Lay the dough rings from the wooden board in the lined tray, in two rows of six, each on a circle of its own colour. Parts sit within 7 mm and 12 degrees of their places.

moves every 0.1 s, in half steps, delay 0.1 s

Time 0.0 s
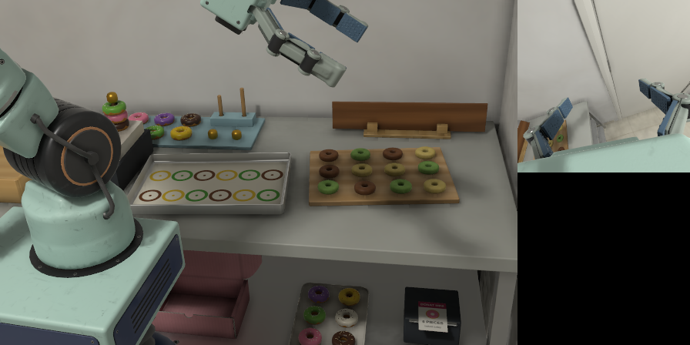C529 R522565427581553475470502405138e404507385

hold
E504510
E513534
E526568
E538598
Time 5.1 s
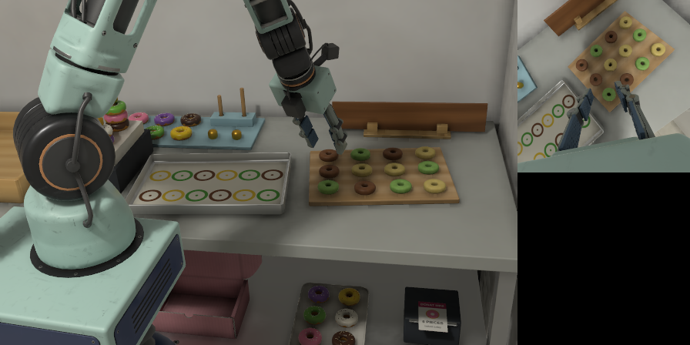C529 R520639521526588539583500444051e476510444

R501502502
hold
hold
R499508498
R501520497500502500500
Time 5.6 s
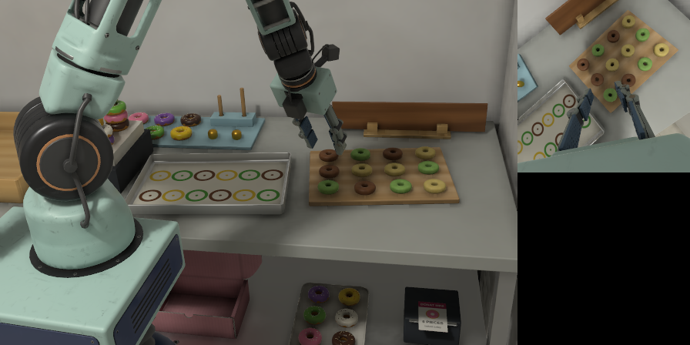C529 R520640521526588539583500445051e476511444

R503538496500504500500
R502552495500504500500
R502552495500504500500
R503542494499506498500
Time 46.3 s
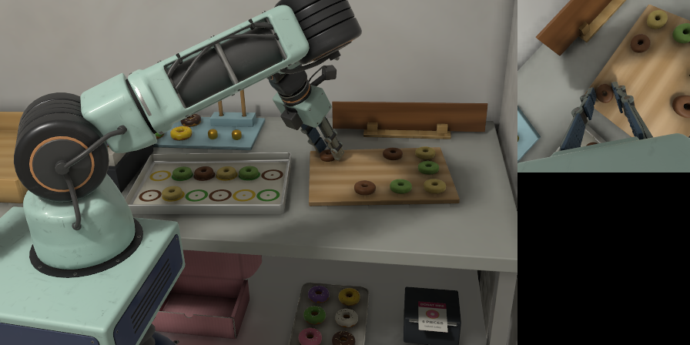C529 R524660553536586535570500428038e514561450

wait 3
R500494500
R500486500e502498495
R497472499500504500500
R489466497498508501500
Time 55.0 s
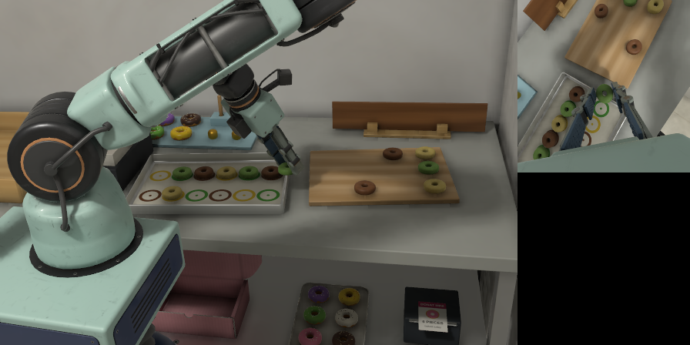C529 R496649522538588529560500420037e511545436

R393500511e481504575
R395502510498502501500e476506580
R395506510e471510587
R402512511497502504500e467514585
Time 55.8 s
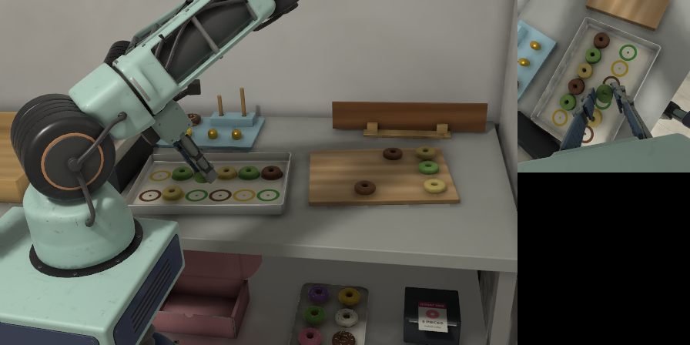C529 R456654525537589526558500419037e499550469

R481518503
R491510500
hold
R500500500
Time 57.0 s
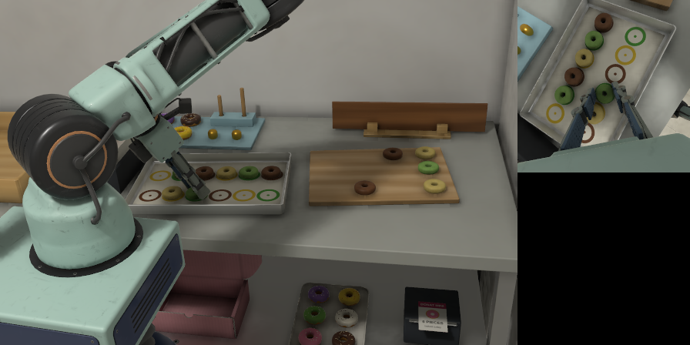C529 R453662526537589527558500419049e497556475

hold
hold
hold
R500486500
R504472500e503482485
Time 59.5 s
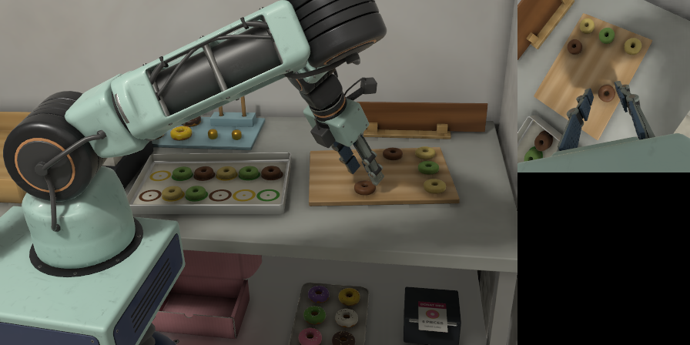C529 R539655517538588530562500422052e516551418

hold
hold
R499512498
R499524498
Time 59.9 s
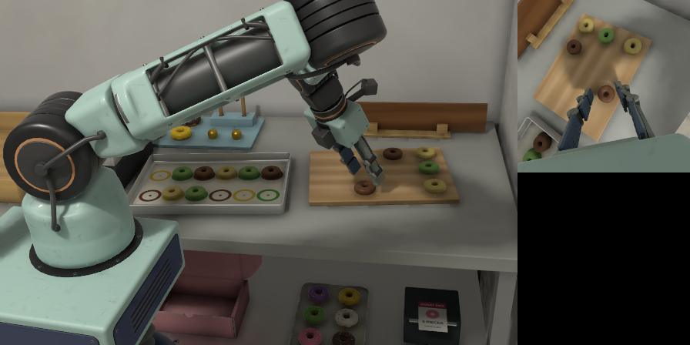C529 R539656516538588530562500422052e516552418

R500528500
R500522500
hold
R500502500
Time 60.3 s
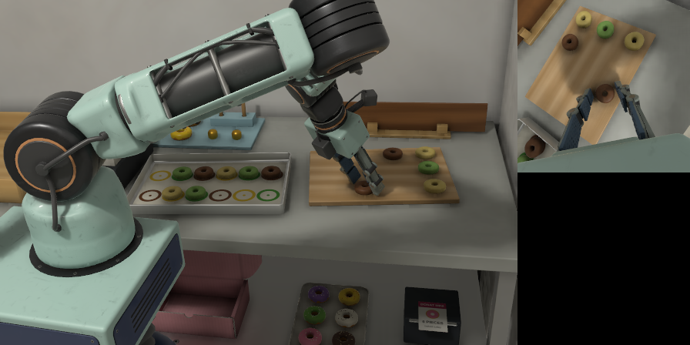C529 R539660516538588530562500422052e517555419

R500500500
R500500500500500500485
hold
R500500500
hold
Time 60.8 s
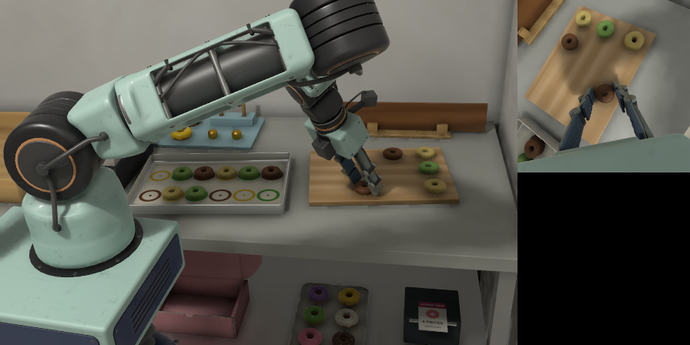C529 R539660516538588530562500422041e517555419

hold
hold
hold
hold
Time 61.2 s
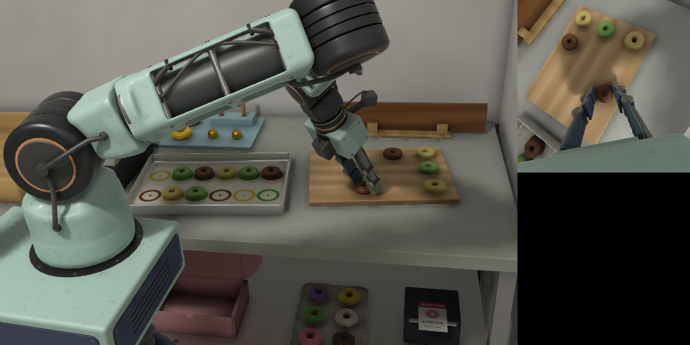C529 R539660516538588530562500422038e517555419

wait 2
R500488500e499498494
R497472499e495490491
R477458503
R450454508
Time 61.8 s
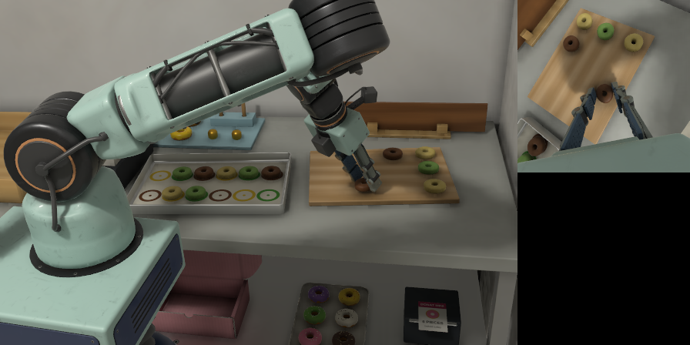C529 R538656516538588530562500422037e516552418

R420464510500502500500e485466519
R400480511e489478531
R391494512498504501500e492486545
R389498513498504501500e493492556
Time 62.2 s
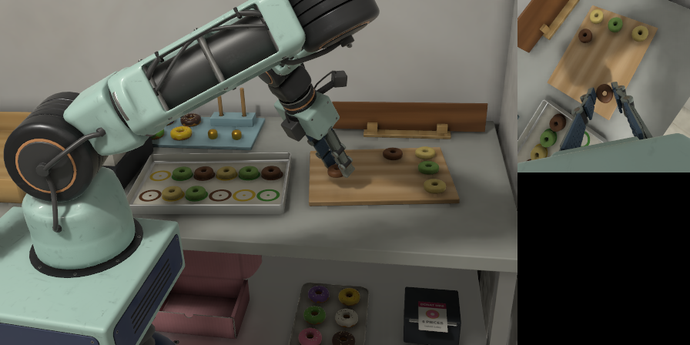C529 R520650518538587530561500421037e513546424

R389500513497506504500e492496563
R388500513497506504500e490498571
R389502513497506504500e484500578
R389504513499506503500e480502583
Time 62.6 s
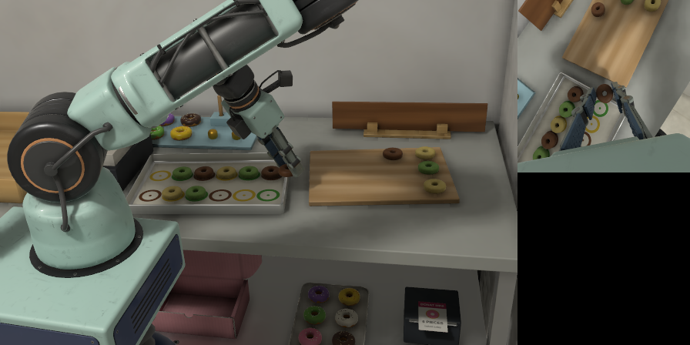C529 R496650521539588527558500418037e511545439

R392508513499504503500e477510586
R402514511498504501500e476518584
R421520508498504501500e476522576
R438524507e481520559
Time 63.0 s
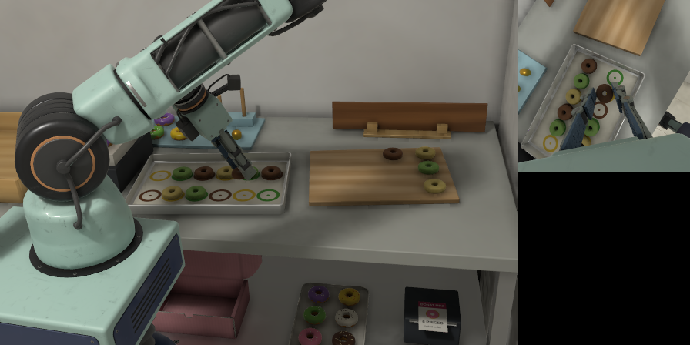C529 R473652523539589525555500416037e505549458

R460522505499500503500e487518540
R479518502e492516524
R491510500
hold
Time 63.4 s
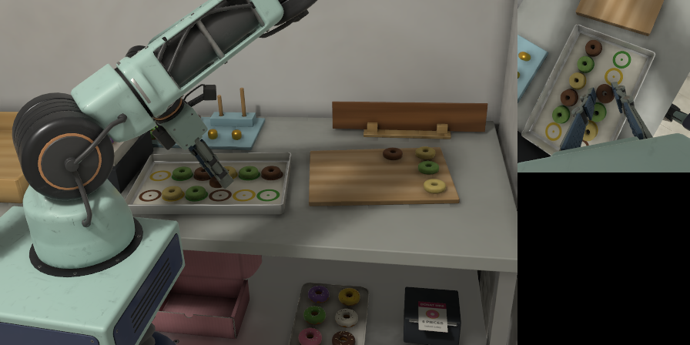C529 R466656524538589525554500416037e503552464

R500500500
hold
R501502502
R501514502500502500500
R500526500
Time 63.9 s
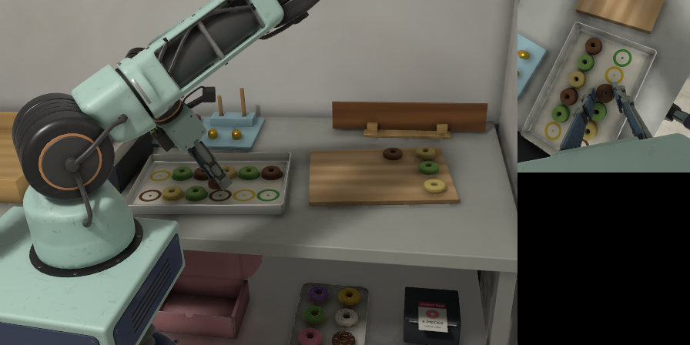C529 R466657524538589525554500416037e503552464

R500528500
R500522500500500500514
R499512498
R498504501
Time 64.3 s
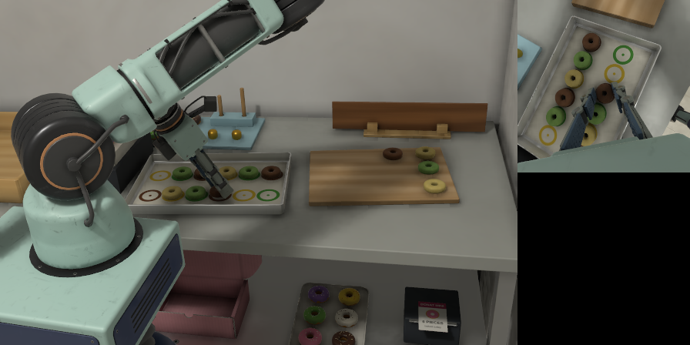C529 R466662524538589524553500415040e503555467

hold
R500500500
hold
hold
hold
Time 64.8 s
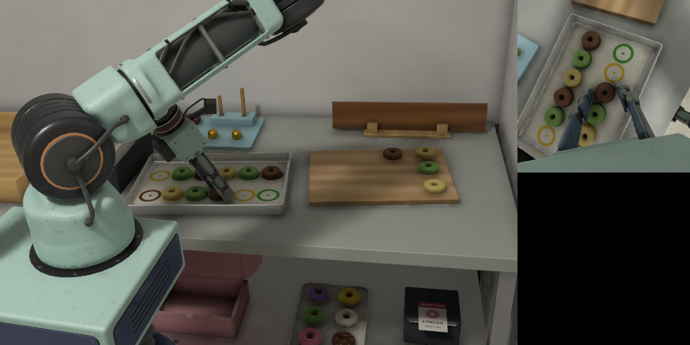C529 R465662524538589524553500415051e503555467

R500486500e503496492
R504470500e502482483
R520454499e508466464
R538446496e513460446
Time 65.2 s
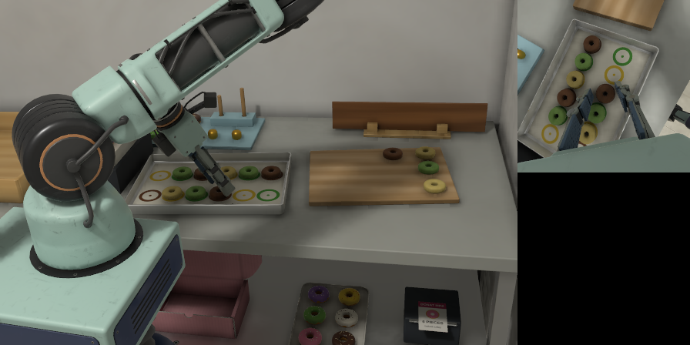C529 R467656524538589524553500416051e504551463

R570456491e520464426
R595470491e525474415
R610484490502500499500e525486415
R611494487e522494421
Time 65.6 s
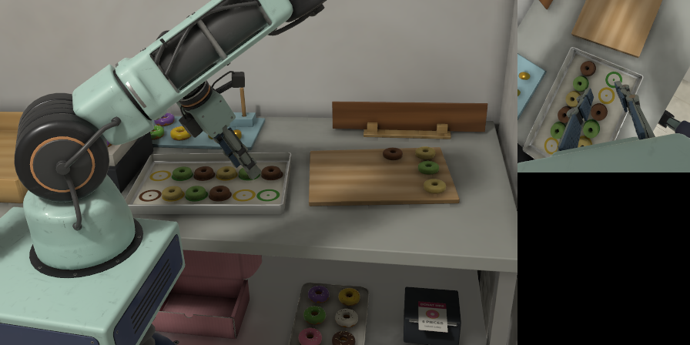C529 R486649522538589524553500416051e509546445

R611500487501500497500e520500426
R609500488503500496500e514504436
R609500488503500496500e512504440
R611500487503500496500e510506445
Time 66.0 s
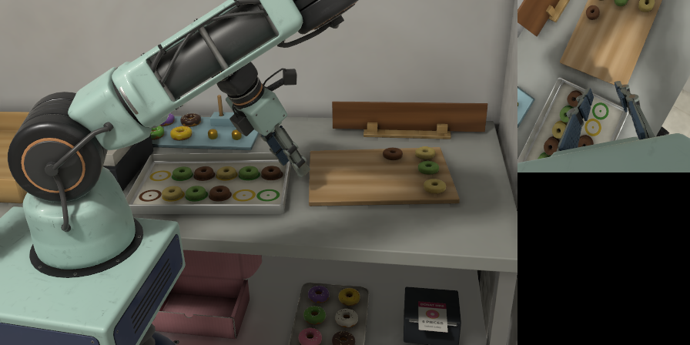C529 R510649520540588525554500416051e513546430

R609500488503500496500e507508453
R607500489503500496500e507510458
R611500487e507514462
R611500487503500496500e508516467
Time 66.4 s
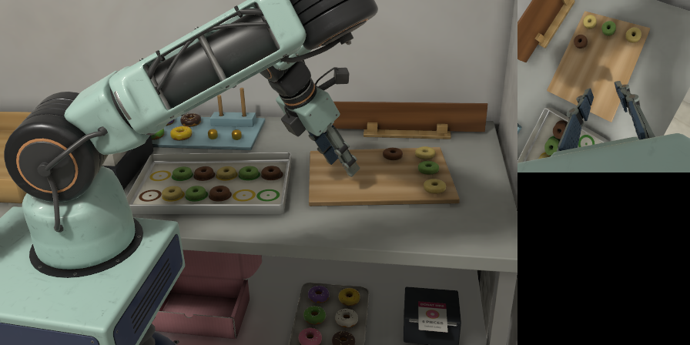C529 R534649518541587526554500416051e514548421

R609500488e508518476
R607502489501500497500e509520482
R604504488501500497500e510526488
R598510489503500496500e511530490
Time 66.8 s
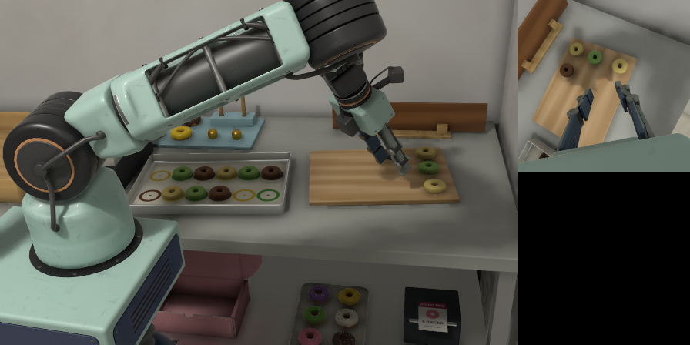C529 R557650515542587527554500416051e516553416

R581514492e511530499
R562518493e510528502
R538520496e507522501
R521518498e505516502
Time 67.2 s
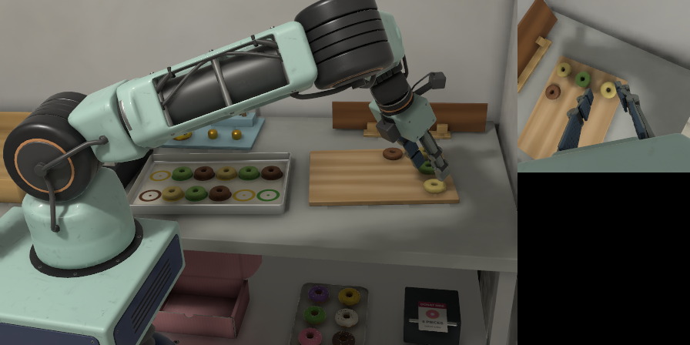C529 R571653514542586528554500416051e518559416

R511508499
hold
hold
hold
R500514500
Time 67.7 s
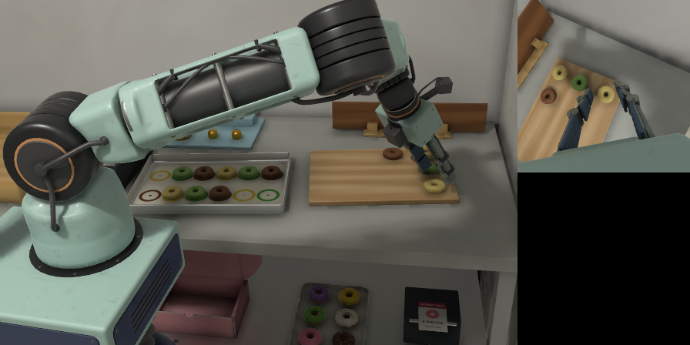C529 R573654514543586528554500416051e519560416

R502528499
R502530499
R500522500
hold
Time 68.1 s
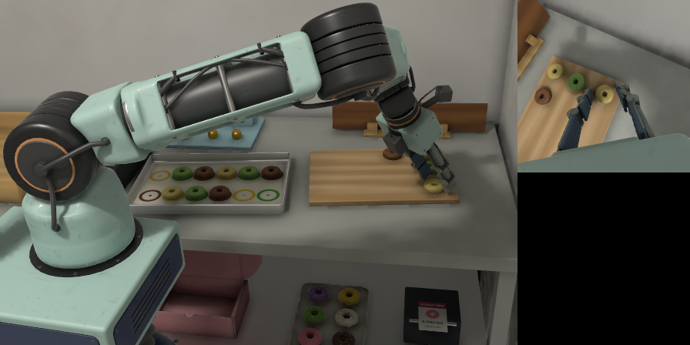C529 R573659513543586528554500416051e519562417

R500504500
hold
R500500500500500500485
hold
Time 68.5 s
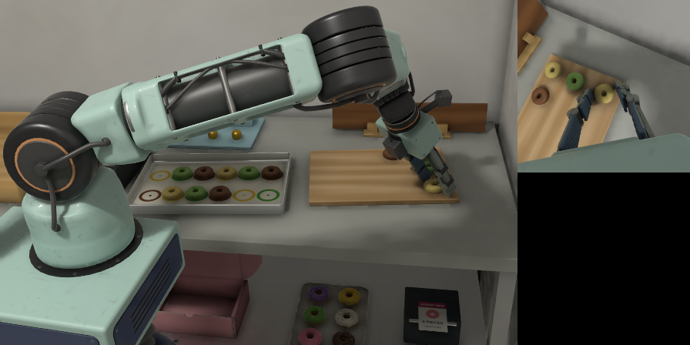C529 R573660513543586528554500416051e519563417

hold
hold
hold
hold
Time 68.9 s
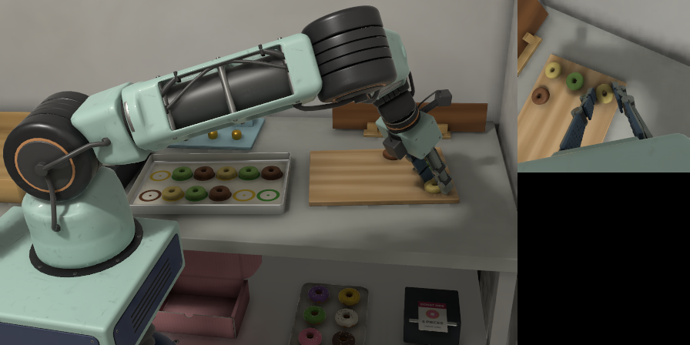C529 R573660513543586528554500416038e519563417

hold
hold
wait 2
R500488500e499498498
R496474500e496488493
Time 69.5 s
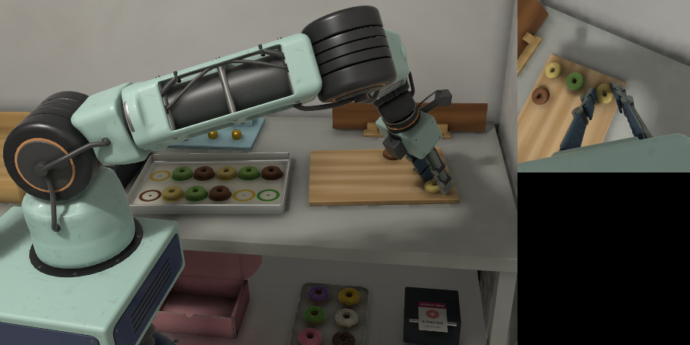C529 R573660514543586528554500416037e519562417

R479458502e492472493
R455450505e487460493
R425460507e486458498
R404478510e487462505
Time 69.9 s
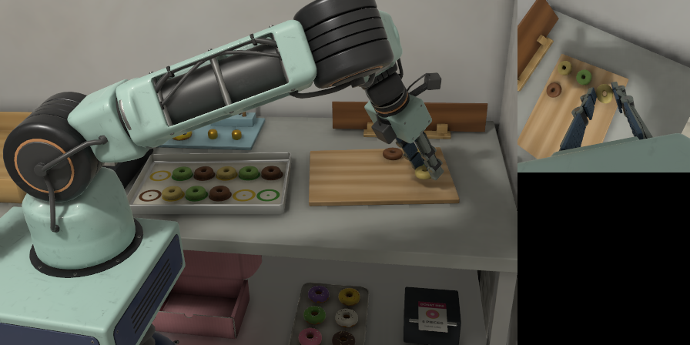C529 R563651514543586528554500416037e517555415

R394490512e489470513
R391498512498500501500e491476518
R391500512e492482524
R392500513499500503500e492484529
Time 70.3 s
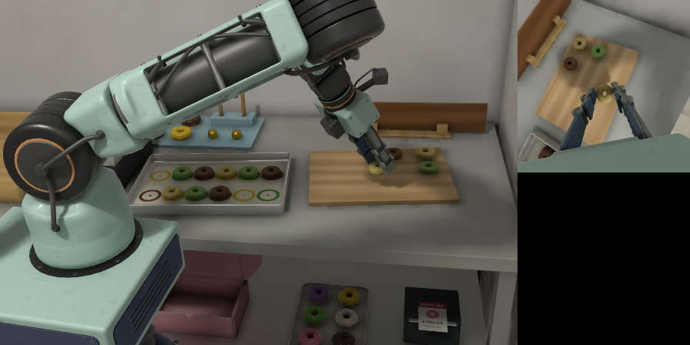C529 R540649517544586528554500416037e515549419

R391500512497500504500e493488535
R391500512497500504500e493490539
R391502512e493492547
R391502512499500503500e492494554
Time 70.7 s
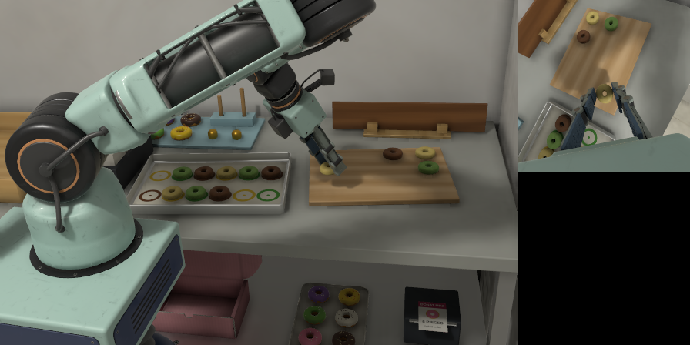C529 R516649519543586527554500416037e513547427

R391502512e490496559
R391504512497500504500e490502564
R396508512e487508570
R406514510e486512573
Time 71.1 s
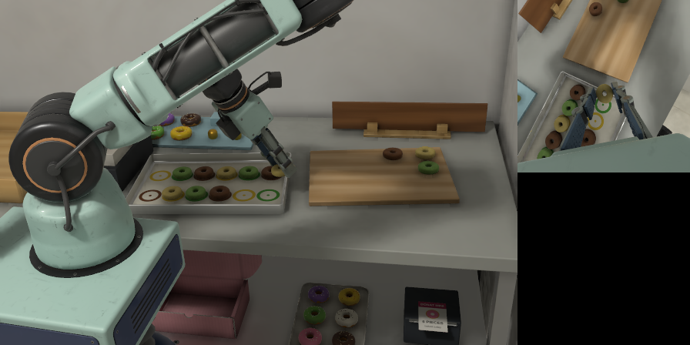C529 R493650521542587526553500416037e511547441

R421522508e488518567
R440526506e490522555
R462524504
R479518502
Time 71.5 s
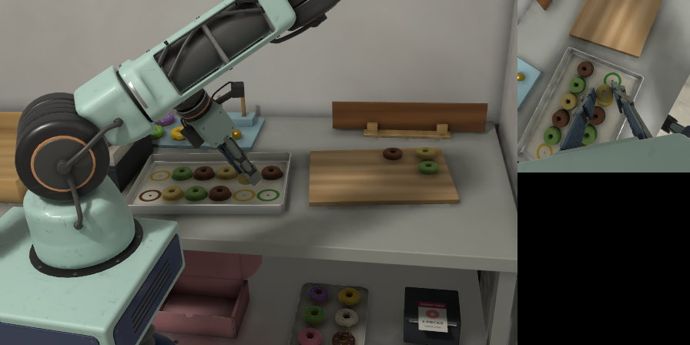C529 R479655523541587526553500415037e508551454

R491510500
hold
hold
R498516501
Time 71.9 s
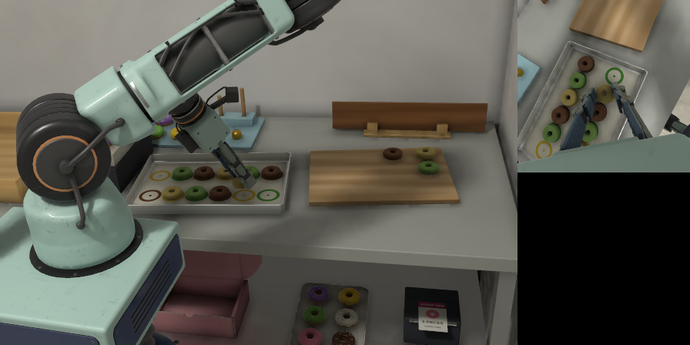C529 R478656523541587526554500416037e508552455

R496530500
R496532500
R499524498500500500515
R500512500e505514502
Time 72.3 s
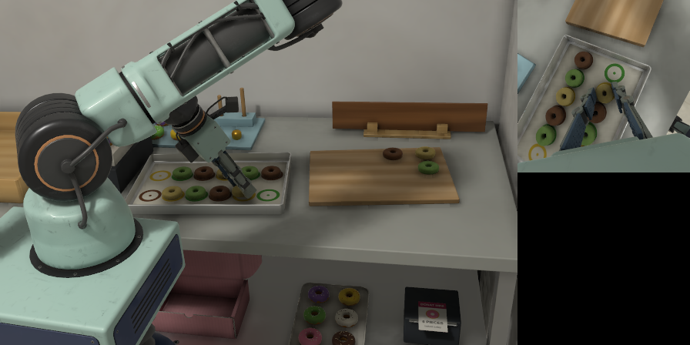C529 R477662523541587526553500415037e508555458

hold
hold
hold
hold
R500488500
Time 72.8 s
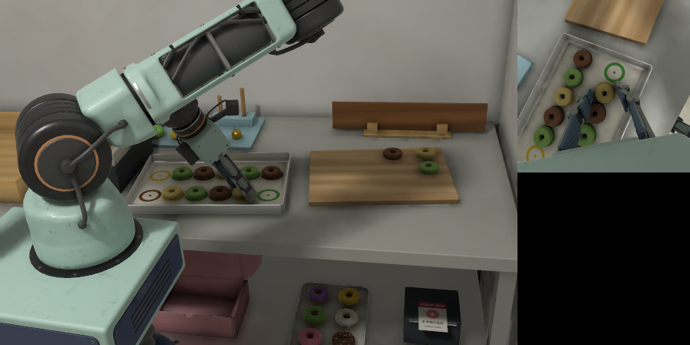C529 R477663523541587526553500416052e509556458

R503472501
R519452501
R543442505e505460448
R573452507500498500500e514470432
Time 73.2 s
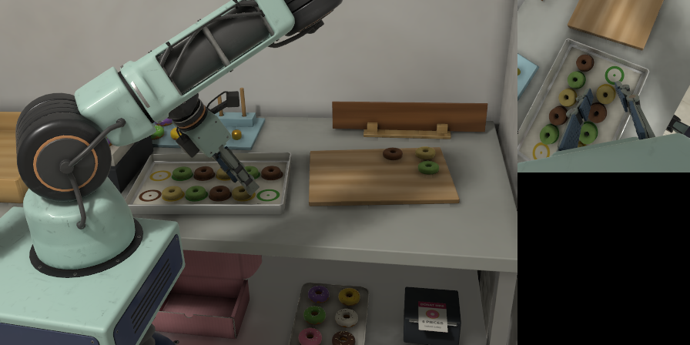C529 R480655523541587526554500416052e509549451

R598470510e517482428
R609486511502498499500e516494435
R611496510502498499500e515502443
R613500509502496499500e514508450
